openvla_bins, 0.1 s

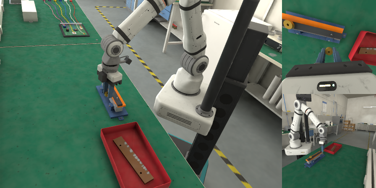R -145 -4 960, -16 80 58, 67 52 -53, 24. Base. Camera 689, 15 -80 -59

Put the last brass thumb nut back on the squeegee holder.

135 127 132 132 107 113 0 128 128 128
